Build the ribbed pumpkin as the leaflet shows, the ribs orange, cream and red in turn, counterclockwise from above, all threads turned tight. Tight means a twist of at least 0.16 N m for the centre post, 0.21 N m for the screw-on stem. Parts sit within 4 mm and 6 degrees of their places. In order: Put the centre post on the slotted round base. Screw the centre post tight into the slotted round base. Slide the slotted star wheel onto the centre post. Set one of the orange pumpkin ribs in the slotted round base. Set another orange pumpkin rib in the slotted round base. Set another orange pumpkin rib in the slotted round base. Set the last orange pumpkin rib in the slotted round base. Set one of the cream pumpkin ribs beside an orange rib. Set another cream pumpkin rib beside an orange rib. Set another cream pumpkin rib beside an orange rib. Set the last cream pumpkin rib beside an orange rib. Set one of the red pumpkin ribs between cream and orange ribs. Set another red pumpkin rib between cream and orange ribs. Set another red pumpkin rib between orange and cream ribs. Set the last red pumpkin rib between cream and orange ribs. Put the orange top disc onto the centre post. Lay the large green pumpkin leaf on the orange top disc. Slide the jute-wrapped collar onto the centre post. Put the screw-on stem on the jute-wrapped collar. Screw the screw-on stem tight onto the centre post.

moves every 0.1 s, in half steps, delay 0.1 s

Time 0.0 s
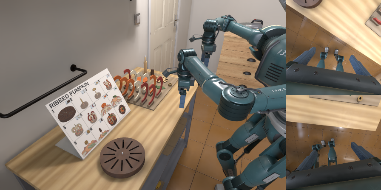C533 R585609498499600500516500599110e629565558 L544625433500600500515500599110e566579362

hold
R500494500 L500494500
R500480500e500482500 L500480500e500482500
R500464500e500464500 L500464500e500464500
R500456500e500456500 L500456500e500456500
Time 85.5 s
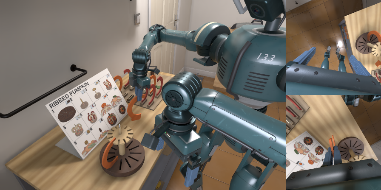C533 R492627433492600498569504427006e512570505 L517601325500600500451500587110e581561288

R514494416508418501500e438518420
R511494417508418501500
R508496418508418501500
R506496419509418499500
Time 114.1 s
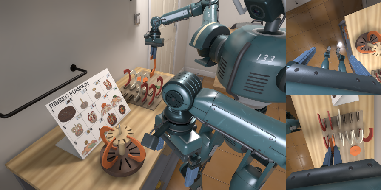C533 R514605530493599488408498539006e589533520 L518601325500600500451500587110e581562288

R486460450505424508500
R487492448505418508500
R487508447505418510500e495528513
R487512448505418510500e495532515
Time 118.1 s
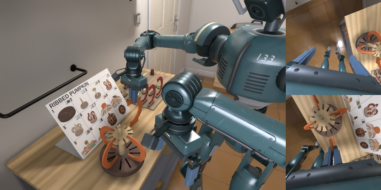C533 R486620418494600493418500557006e505573495 L517601325500600500451500587110e581562288

R490566486491492507500
R489564483487498508500
R488556485487500508500
R490544488489502507500
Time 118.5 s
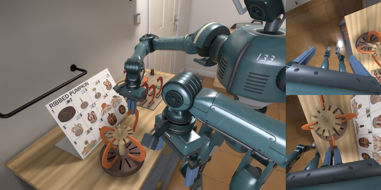C533 R483634415490599486414499552006e506578496 L517601325500600500451500587110e581562288

R494524494492500504500
hold
hold
hold
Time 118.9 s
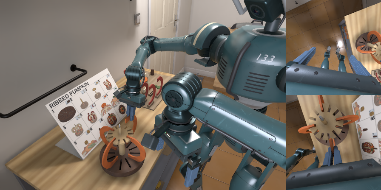C533 R482638414488598481414499551006e507579497 L517601325500600500451500587110e581562288

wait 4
R500504494
R502510490
R502512488
R502510490
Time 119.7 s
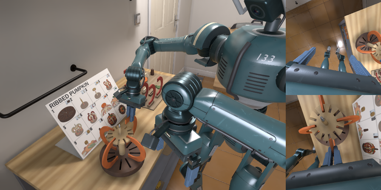C533 R482640412488598481414499551006e506580495 L517601325500600500451500587110e581562288

R500508494
R501506498
R500506500
R500506500
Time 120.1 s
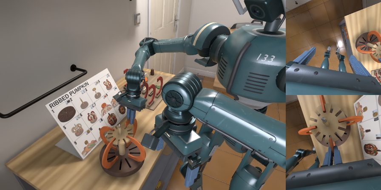C533 R482641411488598481414499551006e506580494 L517601325500600500451500587110e581562288

hold
hold
R497502503
R494500504
hold
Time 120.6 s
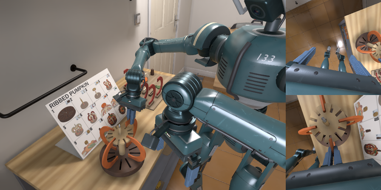C533 R482641412488598481414500551006e506580495 L518601325500600500451500587110e581562288

hold
R498500499
R500502500
R501502498
R503502499
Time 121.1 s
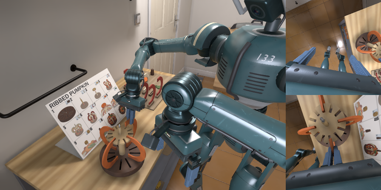C533 R482641412488598481414500552006e506580494 L518601325500600500451500587110e581562288

hold
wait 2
R502500501
hold
R502502501
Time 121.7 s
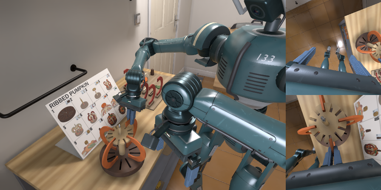C533 R482642412488598481414499551006e506580494 L517601325500600500451500587110e581562288

R502504501
R502506501
R501506498
R499508497
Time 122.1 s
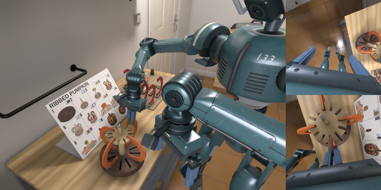C533 R483643412488597481414499552006e506581494 L517601325500600500451500587110e581562288

R498508495503500497500
R498508495506500496500
R498508495505500498500
R498508495505500498500
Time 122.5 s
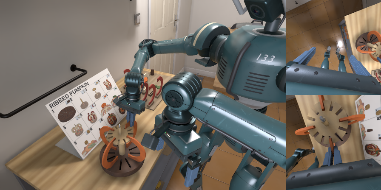C533 R482645411489598485414499551006e505582492 L517601325500600500451500587110e581562288

R496508494505500498500
R497508497503500497500
R499504497
hold
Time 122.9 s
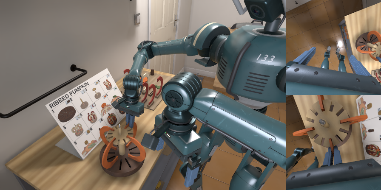C533 R482646410491599487414499552006e504583489 L517601325500600500451500587110e581562288

hold
R500502500500500500518
hold
R500500500
hold
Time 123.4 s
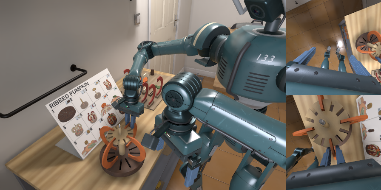C533 R482646410491599487414499551024e504583489 L517601325500600500451500587110e581562288

R500498500
R500486500
R500468500
R499450502500502500500
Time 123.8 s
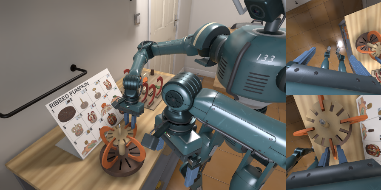C533 R482644410491599487414499551024e503582490 L517601325500600500451500587110e581562288

R501440504501506498500
R499452515499524497500
R501474528496546494500e511482523
R503490537495566490500e517482534
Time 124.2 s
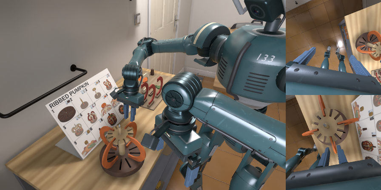C533 R482633412491599487422501562024e504578493 L517601325500600500451500587110e581562288

R503498544493578489500
R503502546493580489500
R504504548494582487500
R504502546494582487500
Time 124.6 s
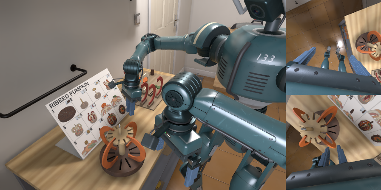C533 R482633421491599487468509594024e510575501 L517601325500600500451500587110e581562288

R503502546493582489500
R503502546493582489500
R504502546493582489500
R502500548494582487500
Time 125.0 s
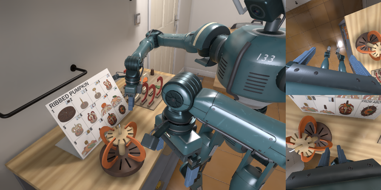C533 R483633431491599487529515594024e517571509 L517601325500600500451500587110e581562288

R503502546494582487500
R503502546493582489500
R504502546495582490500
R503502546494582487500
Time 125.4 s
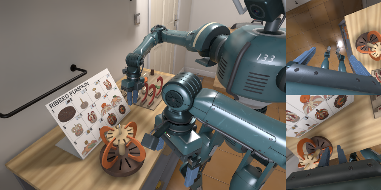C533 R484634442491599487579515559024e524566515 L517601325500600500451500587110e581562288

R503502546494582487500
R502502548493582489500
R504502546493582489500
R504502546496582488500
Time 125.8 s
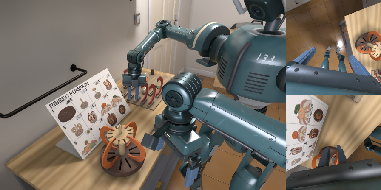C533 R485634452492599487600508501024e531560520 L517601325500600500451500587110e581562288

R503502546496582488500e532484518
R502502548493582489500
R502500548493582489500
R504502546494582487500
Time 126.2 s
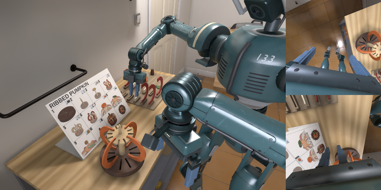C533 R485634462492599487582499443024e538556523 L517601325500600500451500587110e581562288

R503502546495582490500
R503502546495582490500
R502500548494582487500
R503500546494582487500e527488508
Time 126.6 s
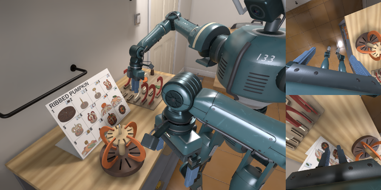C533 R486635472492599487534491406024e544552524 L517601325500600500451500587110e581562288

R503502546493582489500e526490505
R503502546495582490500e524488504
R504502548496582488500e522488504
R502500548494582487500
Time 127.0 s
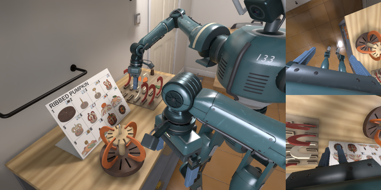C533 R487635482492599487473486405024e549549526 L518601325500600500451500587110e581562288

R503502546493582489500
R503502546495582490500
R503502546494580487500
R504502548494582487500e516492502
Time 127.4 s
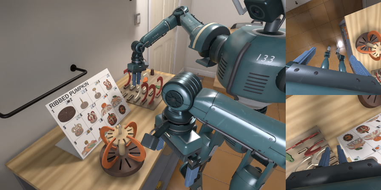C533 R487635492492599487422486439024e553546526 L518601325500600500451500587110e581562288

R504502546496582488500e516492502
R503500546495582490500e513492500
R502502548493582489500e511490500
R501502543493578489500e504494499
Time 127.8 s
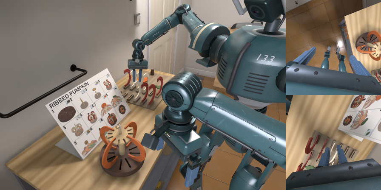C533 R488635503492599487400492497024e556544526 L517601325500600500451500587110e581562288

R502502541496572488500
R503502533497556490500
R501500522498536495500
R501500509499518497500
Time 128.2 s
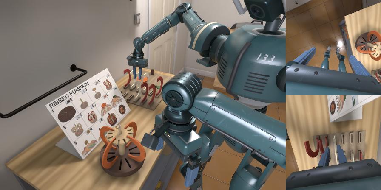C533 R489636511493599487410500543024e556543526 L517601325500600500451500587110e581562288

hold
hold
hold
hold
hold
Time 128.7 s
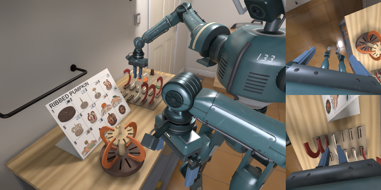C533 R489636511493599487412500547024e556543526 L517601325500600500451500587110e581562288

hold
R497522501
R495542502502500501500
R497552501
R500548500
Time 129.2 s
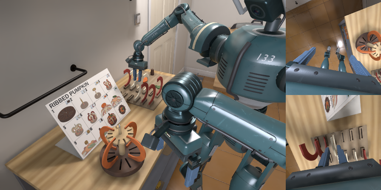C533 R488643511493599487412500547024e552545525 L517601325500600500451500587110e581562288

R500530500
R500510500
hold
hold
R500498500499500502476
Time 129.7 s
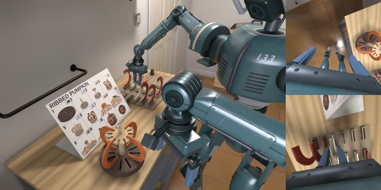C533 R488647512493599488412500547024e551546525 L518601325500600500451500587110e581562288

hold
R500500500500500500500
hold
hold
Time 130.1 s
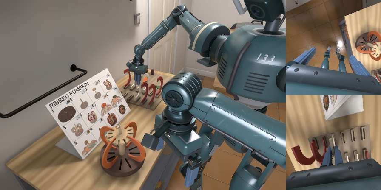C533 R488647512492599487412499547006e551546525 L518601325500600500451500587110e581562288

hold
R500498500
R500482500e512500502
R499462497
R500446489500492500500
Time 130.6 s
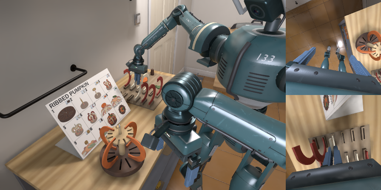C533 R488644512493599487412499547006e553545526 L517601325500600500451500587110e581562288

R499438474502480501500
R494444440505458504500
R490454411508436507500
R488458392510422508500e477514500
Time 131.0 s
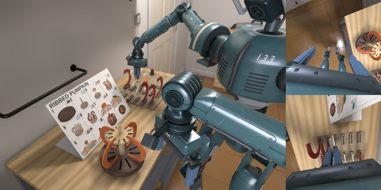C533 R487632502493599489404496526006e554543525 L518601325500600500451500587110e581562288

R490458386511418506500e464526500
R489456383509416505500
R488456385509416505500
R488456385509416505500
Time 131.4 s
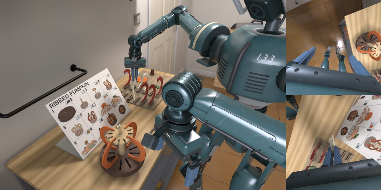C533 R485623478495600493407492465006e544549524 L518601325500600500451500587110e581561288

R488456385509416503500
R487454385508416503500
R487454385508416503500
R488456385508416501500
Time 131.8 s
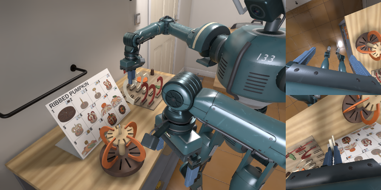C533 R482613452495600497446495416006e523565514 L517601325500600500451500587110e581561288

R488456385508416501500e394562393
R487456383507416498500e405530387
R487456383507416498500e418486387
R489456383507416498500e433456393
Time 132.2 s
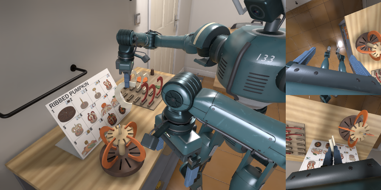C533 R479603427498600500507501400006e502572491 L517601325500600500451500587110e581562288

R489454383507414498500e445436393
R489454383506414496500
R489454383506416496500e473418386
R489458383504416495500e490396392
